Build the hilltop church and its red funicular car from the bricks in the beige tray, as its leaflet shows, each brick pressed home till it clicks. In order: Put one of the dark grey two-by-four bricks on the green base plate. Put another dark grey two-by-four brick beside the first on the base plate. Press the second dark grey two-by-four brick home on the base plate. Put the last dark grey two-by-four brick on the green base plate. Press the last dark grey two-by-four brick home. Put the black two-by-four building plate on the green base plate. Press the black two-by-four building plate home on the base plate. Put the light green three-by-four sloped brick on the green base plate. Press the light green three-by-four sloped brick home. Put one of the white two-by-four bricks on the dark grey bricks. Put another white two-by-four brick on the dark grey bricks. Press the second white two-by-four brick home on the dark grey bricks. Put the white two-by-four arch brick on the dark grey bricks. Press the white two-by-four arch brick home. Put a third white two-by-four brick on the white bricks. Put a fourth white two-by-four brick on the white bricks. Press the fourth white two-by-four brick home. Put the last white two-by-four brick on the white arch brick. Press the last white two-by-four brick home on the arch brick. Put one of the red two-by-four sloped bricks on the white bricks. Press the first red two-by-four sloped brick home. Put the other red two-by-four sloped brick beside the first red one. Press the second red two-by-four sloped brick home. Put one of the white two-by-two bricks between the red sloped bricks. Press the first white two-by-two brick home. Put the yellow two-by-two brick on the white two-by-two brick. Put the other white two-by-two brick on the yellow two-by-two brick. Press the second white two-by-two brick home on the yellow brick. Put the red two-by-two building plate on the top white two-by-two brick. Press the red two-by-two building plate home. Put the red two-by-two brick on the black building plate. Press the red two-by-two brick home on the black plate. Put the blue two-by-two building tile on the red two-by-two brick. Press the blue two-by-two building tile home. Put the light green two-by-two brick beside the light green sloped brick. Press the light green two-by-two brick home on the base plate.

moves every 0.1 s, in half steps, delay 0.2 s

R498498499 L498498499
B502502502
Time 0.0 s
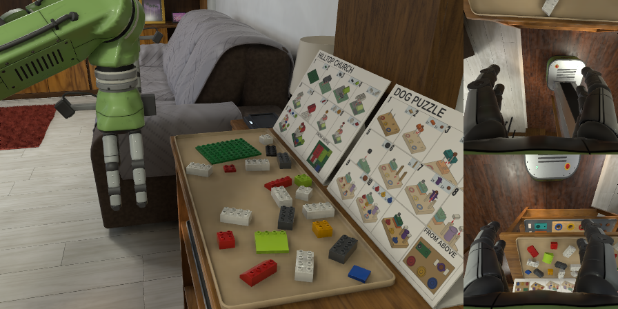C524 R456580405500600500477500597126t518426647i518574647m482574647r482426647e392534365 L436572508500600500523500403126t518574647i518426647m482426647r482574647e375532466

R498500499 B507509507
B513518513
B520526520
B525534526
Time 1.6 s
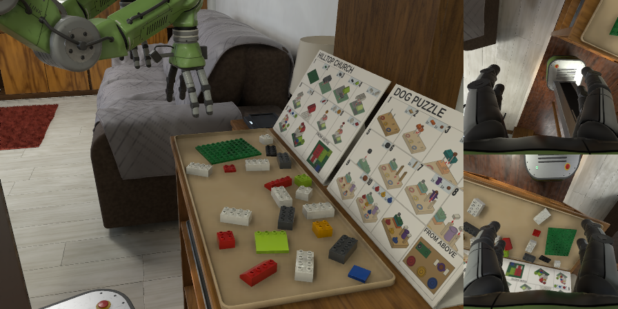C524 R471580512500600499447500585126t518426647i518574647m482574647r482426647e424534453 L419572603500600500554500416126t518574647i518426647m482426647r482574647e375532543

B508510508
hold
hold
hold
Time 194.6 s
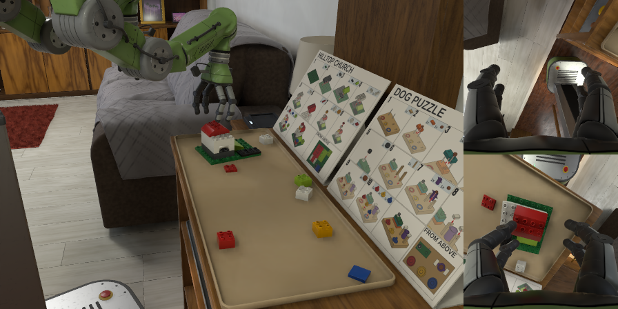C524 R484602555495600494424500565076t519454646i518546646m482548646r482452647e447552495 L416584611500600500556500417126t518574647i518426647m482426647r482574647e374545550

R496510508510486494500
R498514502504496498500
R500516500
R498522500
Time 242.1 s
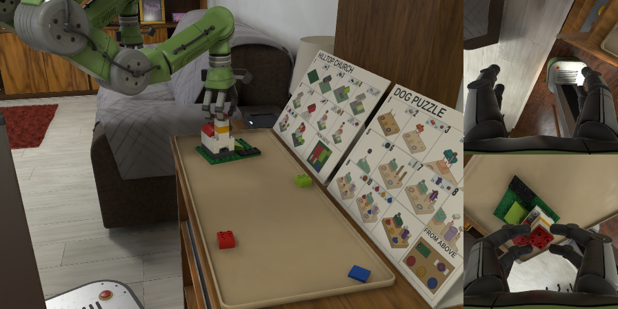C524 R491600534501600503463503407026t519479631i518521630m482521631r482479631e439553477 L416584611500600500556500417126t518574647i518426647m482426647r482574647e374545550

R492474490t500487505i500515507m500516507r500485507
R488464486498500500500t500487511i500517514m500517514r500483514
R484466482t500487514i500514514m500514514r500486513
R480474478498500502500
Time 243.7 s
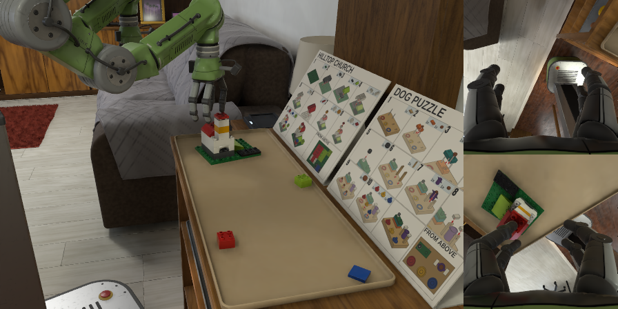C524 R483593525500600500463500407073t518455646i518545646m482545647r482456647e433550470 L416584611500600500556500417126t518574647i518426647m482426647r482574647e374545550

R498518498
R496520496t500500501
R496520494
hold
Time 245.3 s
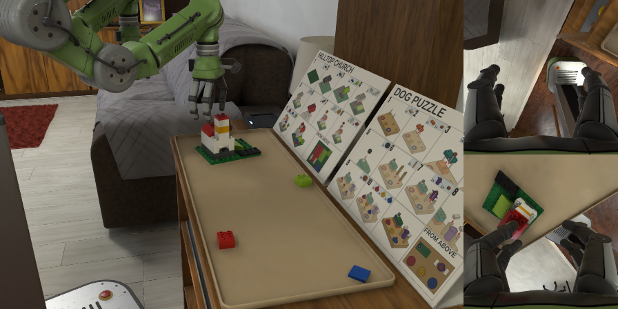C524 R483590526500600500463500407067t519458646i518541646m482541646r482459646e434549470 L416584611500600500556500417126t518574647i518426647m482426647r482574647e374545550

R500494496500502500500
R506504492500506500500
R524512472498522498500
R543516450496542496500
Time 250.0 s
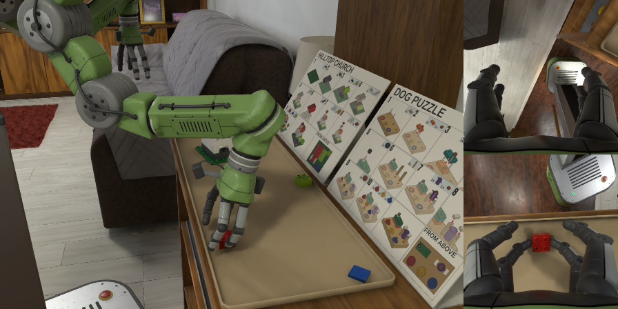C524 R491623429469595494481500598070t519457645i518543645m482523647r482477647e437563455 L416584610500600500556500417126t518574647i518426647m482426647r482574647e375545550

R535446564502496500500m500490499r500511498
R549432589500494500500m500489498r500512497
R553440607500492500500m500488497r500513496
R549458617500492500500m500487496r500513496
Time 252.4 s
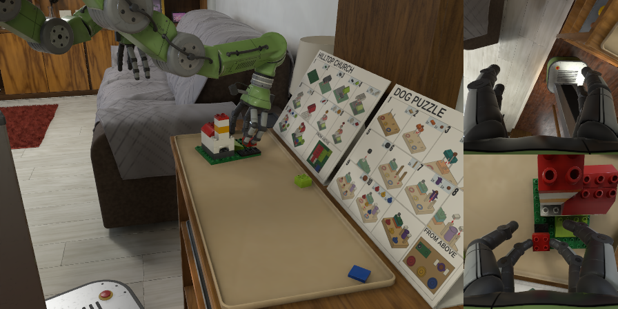C524 R508616538472595486458501591070t519457645i518543645m482522648r482479647e467548497 L416584610500600500556500417126t518574647i518426647m482426647r482574647e374545550

hold
hold
hold
hold
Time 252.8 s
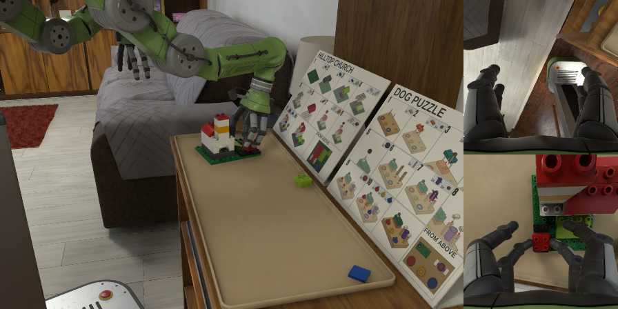C524 R508618537472595486458501591070t519457645i518543645m482522648r482479647e467548496 L416584611500600500556500417126t518574647i518426647m482426647r482574647e374545550

R500502498502500502500
R500504498502502504500
R500504498
R498504498
hold
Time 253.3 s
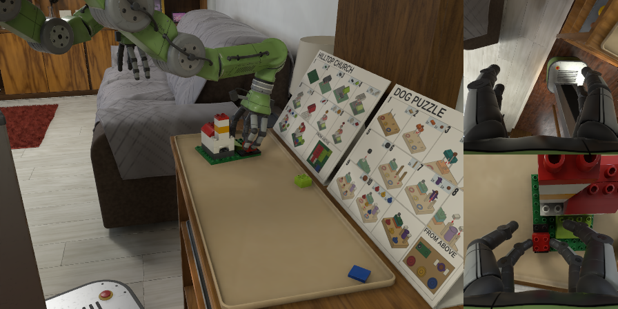C524 R508619538471595487459500591070t519457645i518543645m482522648r482479647e468547497 L416584611500600500556500417126t518574647i518426647m482426647r482574647e374545550

R498502498
hold
hold
Rm500509500r500491500
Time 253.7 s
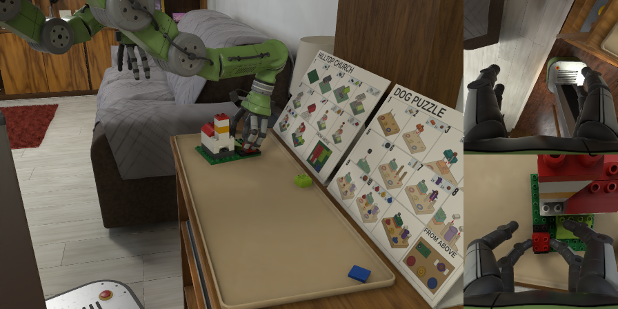C524 R508619538471595487459499591070t519457645i518543645m482521648r482479647e468547497 L416584610500600500556500417126t518574647i518426647m482426647r482574647e374545550

hold
Rm500509500r500491500
Rm500507500r500493500
Rm500503499r500497499
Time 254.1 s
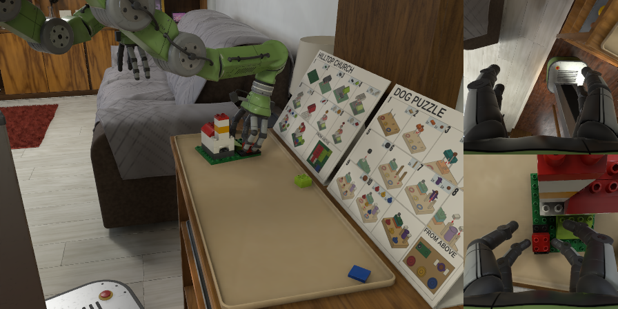C524 R508620538471595487459500591070t519457645i518543645m482529648r482471647e468547497 L416584611500600500556500417126t518574647i518426647m482426647r482574647e374545550

R498498496m500500499r500500499
hold
hold
hold
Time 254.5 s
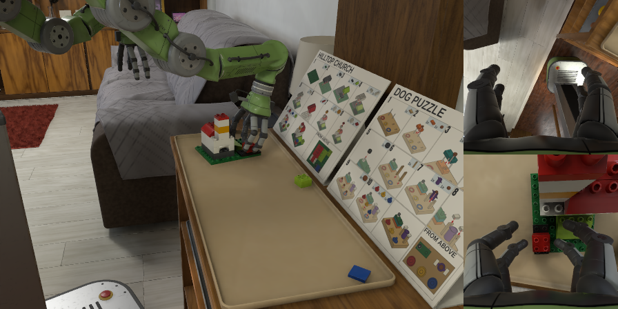C524 R508620537471595487459499591070t519457645i518543645m482531647r482469647e468548496 L416584611500600500556500417126t518574647i518426647m482426647r482574647e374545550

R500486496502500498500
R500470494504500494500
R502462484506500484500
R502462476510500474500
R502480470514500470500
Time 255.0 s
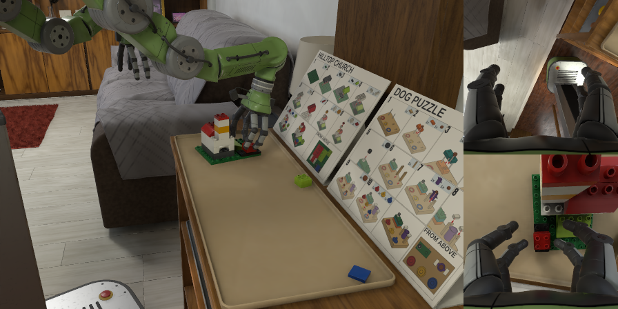C524 R509615536477597490459500591070t519457645i518543645m482531647r482469647e464552493 L416584611500600500556500417126t518574647i518426647m482426647r482574647e374545550

R504502470514498470500
R504518478510500478500
R502522488506500488500
R500522494502500494500
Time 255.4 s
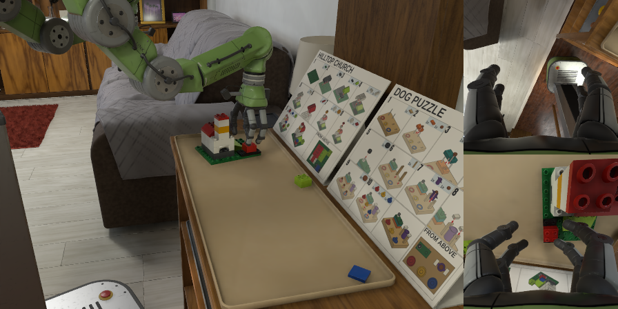C524 R510613531496600499458500591070t519457645i518543645m482531647r482469647e453561483 L416584610500600500556500417126t518574647i518426647m482426647r482574647e374545550

R498518498
R498516498
R498516496
R498518494m500501500
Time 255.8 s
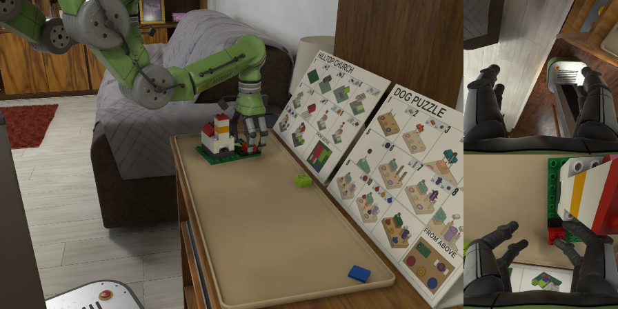C524 R511618530500600500459500591070t519457645i518543645m482531647r482469647e451562482 L416584611500600500556500417126t518574647i518426647m482426647r482574647e374545550

R498520494m500502501
Rm500503502
R498512496m500501502
R500494498m500500502
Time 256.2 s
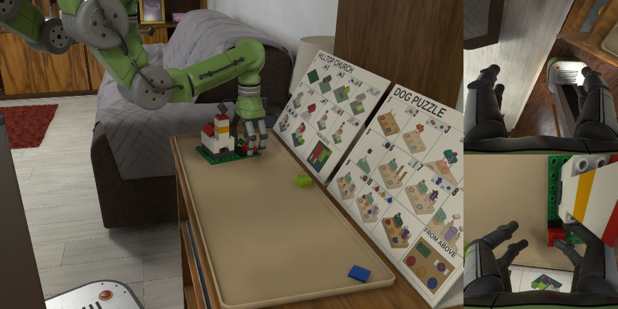C524 R510619530501600502458499591070t519457645i518543645m482530645r482469647e451562481 L416584610500600500556500417126t518574647i518426647m482426647r482574647e374545550

R500478498m500499502
R498478500m500500502
Rm500501500
hold
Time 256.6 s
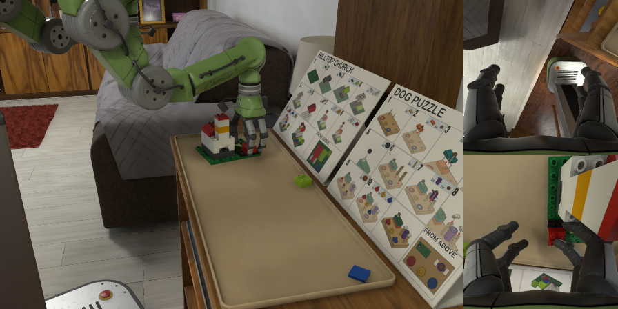C524 R511617530500600501459499591070t519457645i518543645m482530647r482469647e451562481 L416584611500600500556500417126t518574647i518426647m482426647r482574647e374545550

hold
R500486500
R500470500
R500460498
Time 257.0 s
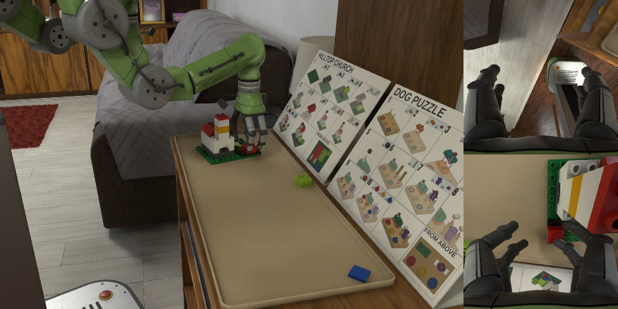C524 R510615530500600500459500591070t519457645i518543645m482531647r482469647e451562482 L416584610500600500556500417126t518574647i518426647m482426647r482574647e374545550

R500456498
R498470498
hold
hold
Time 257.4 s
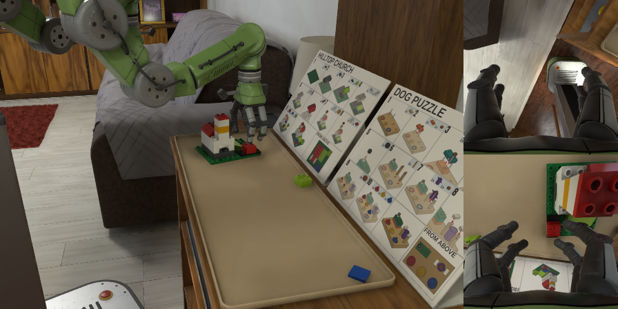C524 R511607530500600500459500591070t519457645i518543645m482531647r482469647e452560482 L416584611500600500556500417126t518574647i518426647m482426647r482574647e374545550

hold
Rt500498501i500502501m500502501r500498501
Rt500491503i500509503m500512503r500488503
Rt500481503i500520503m500527503r500473503
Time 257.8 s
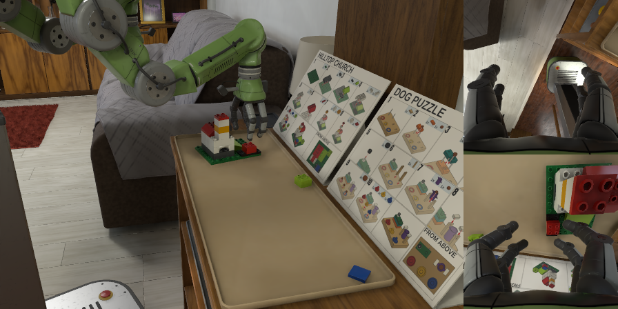C524 R510607530500600500459500591070t519457645i518543645m482531647r482469647e452560482 L416584611500600500556500417126t518574647i518426647m482426647r482574647e374545550

Rt500474500i500525500m500533499r500468500
Ri500520498m500530496r500470497
Rt500490498
Rt500496499
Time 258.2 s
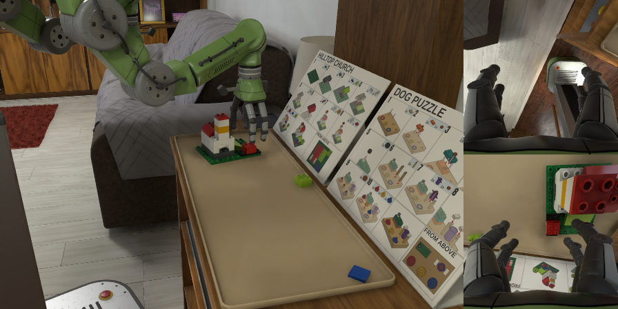C524 R510607530500600500459500591118t519433648i518567648m482561649r482439649e452560482 L416584611500600500556500417126t518574647i518426647m482426647r482574647e374545550

hold
Rm500501500
R500498496t500507501i500496500m500496500r500503500
R504498486500502500500t500514500i500491500m500490500r500509499
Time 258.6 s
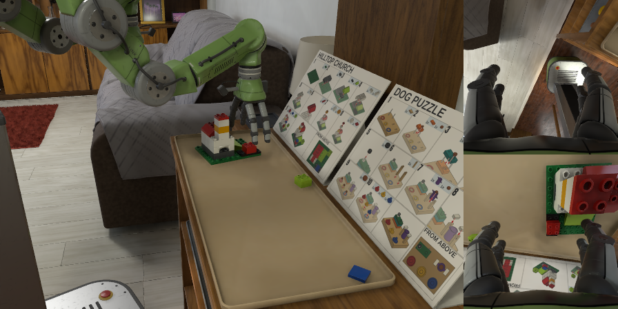C524 R510607530500600500459500591126t519426646i518573646m482574646r482426647e452560482 L416584611500600500556500417126t518574647i518426647m482426647r482574647e374545550

R510498470500508500500i500488500m500488500r500511499
R517500444500514500500t500508500i500489500m500489500r500510500
R525500418500520500500t500505500i500489500m500489500r500511500
R533500402500524500500t500504500i500488500m500489500r500512500
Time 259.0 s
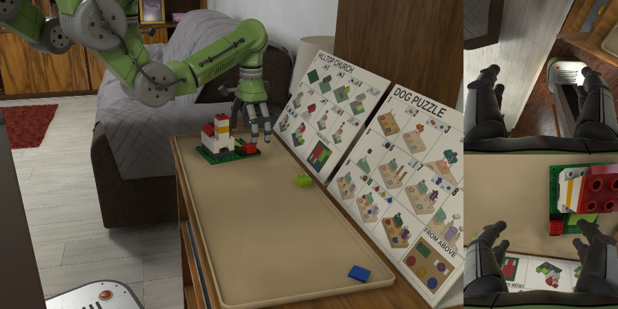C524 R512607526500600500462500593107t519439646i518562647m482562647r482437647e452561479 L416584611500600500556500417126t518574647i518426647m482426647r482574647e374545550

R535500392500526500500t500504500i500488500m500489500r500511500
R537498390498526500500t500506500i500488500m500489500r500512500
R537498390498526500500t500508500i500488500m500488500r500512500
R537500390498526500500t500509500i500488500m500488500r500512500
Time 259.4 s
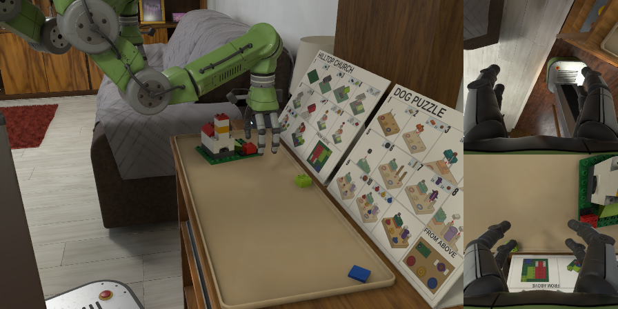C524 R519607504500600501480499598087t519445647i518548647m482549647r482450647e451562471 L416584610500600500556500417126t518574647i518426647m482426647r482574647e374545550

R537500390498526500500t500509500i500488500m500488500r500512500
R537500392498528500500t500509500i500494500m500489500r500511500
R535500392498528500500t500508500i500495500m500495500r500505500
R537498390498526498500t500511500i500496500m500496500r500504500
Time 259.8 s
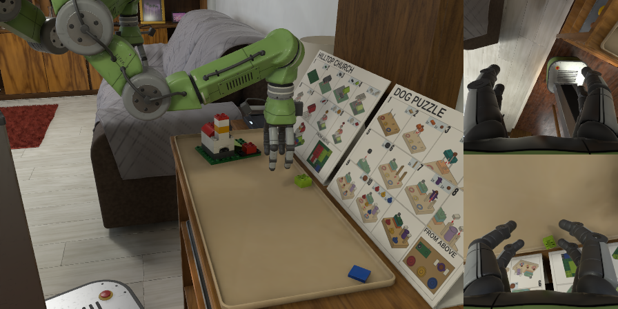C524 R528607479499600501500499600061t519457647i518534647m482535647r482465647e455562464 L416584610500600500556500417126t518574647i518426647m482426647r482574647e374545550

R537498390498526498500t500503500i500495499m500495499r500505499
R537498390498528500500t500511498i500481495m500481495r500519495
R535502392498528500500t500504500i500499500m500499500r500501500
R535510392498526498500t500507499i500495499m500496499r500504499
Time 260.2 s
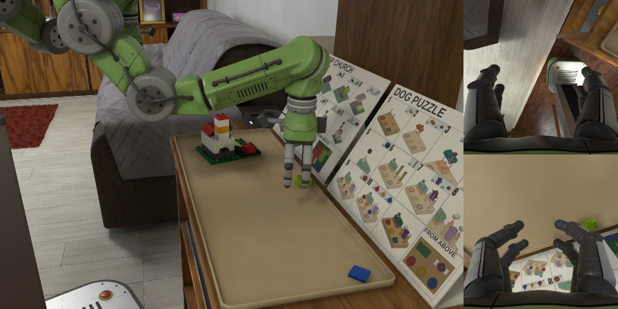C524 R536607455499600501521499598046t519466647i518528646m482528646r482472646e462559457 L416584610500600500556500417126t518574647i518426647m482426647r482574647e374545550

R537520392498526498500t500500501i500508502m500509502r500491502
R537534392498526498500i500506501
R535542394498526498500
R533542402498524498500
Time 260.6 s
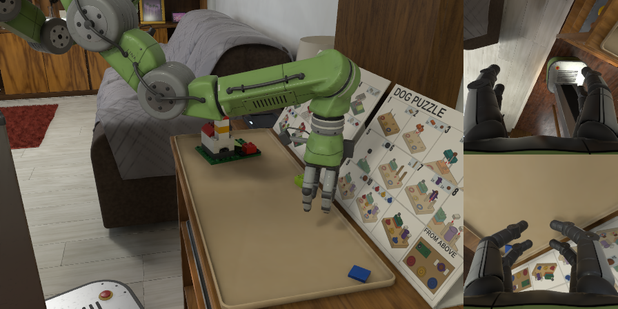C524 R544611431499600501540500591037t519472646i518525646m482525646r482475646e471554447 L416584610500600500556500417126t518574647i518426647m482426647r482574647e374545550

R527534418498520498500
R517522444498514496500
R512512468498508496500
R504504488498504498500
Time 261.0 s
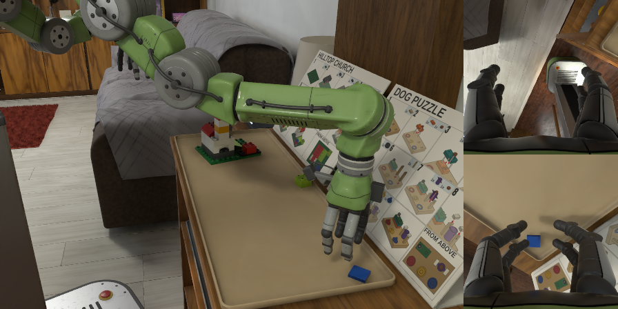C524 R551620410499600501555500583042t519471647i518529646m482529646r482471646e480544437 L416584610500600500556500417126t518574647i518426647m482426647r482574647e374545550

hold
hold
hold
hold
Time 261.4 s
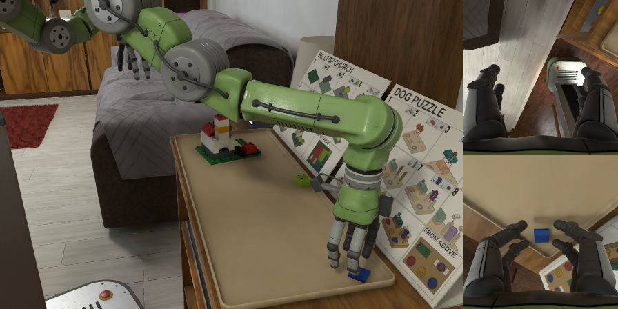C524 R552621408499600500558500582042t519471647i518529646m482529646r482471646e482543436 L416584610500600500556500417126t518574647i518426647m482426647r482574647e374545550

hold
R498498502
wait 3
R498506500
R498514500
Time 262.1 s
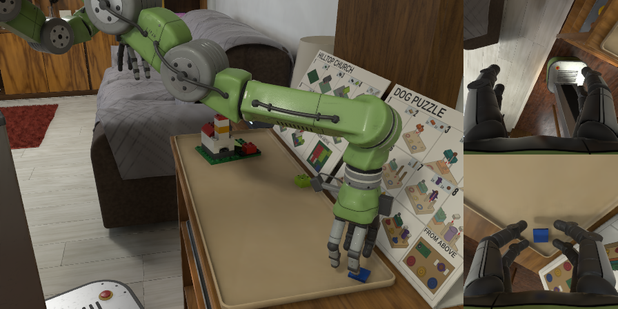C524 R552621408500600500557500582042t519471647i518529646m482529646r482471646e482543436 L416584610500600500556500417126t518574647i518426647m482426647r482574647e374545550

R498516500
R498514500
R498508500
R498502500
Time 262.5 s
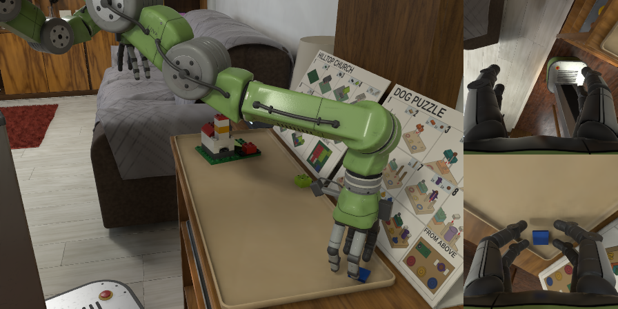C524 R552625408499600500557501582042t519471647i518529646m482529646r482471646e483541436 L416584610500600500556500417126t518574647i518426647m482426647r482574647e374545550

hold
hold
hold
Rm500492501r500508501
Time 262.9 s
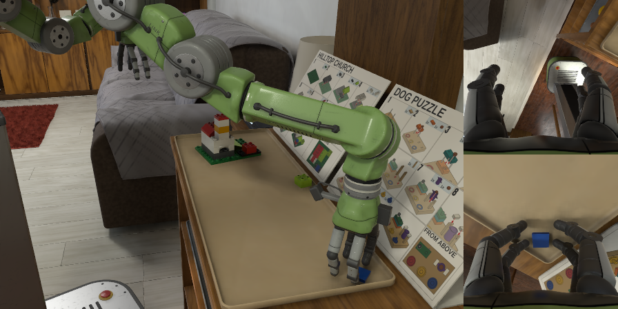C524 R552626408500600500558500582042t519471647i518529646m482529646r482471646e483541436 L416584610500600500556500417126t518574647i518426647m482426647r482574647e374545550

hold
Rm500491500r500509500
Rm500493499r500508499
hold
Rm500493499r500508499
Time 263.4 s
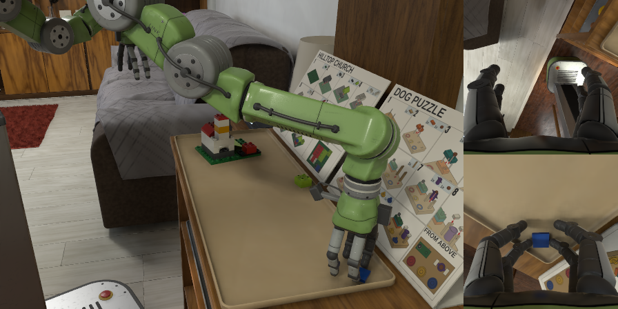C524 R552626408500600500558500582042t519471647i518529646m482521647r482479647e483541436 L416584610500600500556500417126t518574647i518426647m482426647r482574647e374545550

R498498502502500500500m500491498r500510498
Rm500490498r500511498
Rm500490498r500511497
Rm500490497
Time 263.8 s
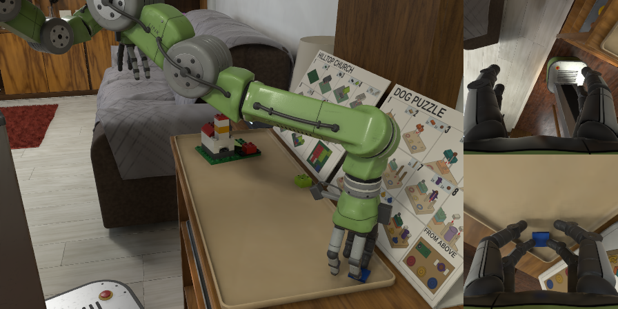C524 R552625408500600500558500582042t519471647i518529646m482517647r482483647e483541435 L416584610500600500556500417126t518574647i518426647m482426647r482574647e374545550

Rr500512495
hold
R496502502500498500500
R494496508500492500500
R490488520500484500500
R486472542500462500500
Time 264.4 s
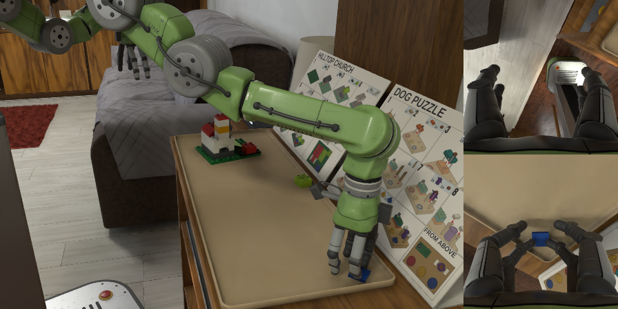C524 R552625408500600500556500583042t519471647i518529646m482515647r482485646e482542436 L416584610500600500556500417126t518574647i518426647m482426647r482574647e374545550

R479460566500440500500m500507502r500492503
R473456584500426500500
R471458592500418500500
R471468596500414502500
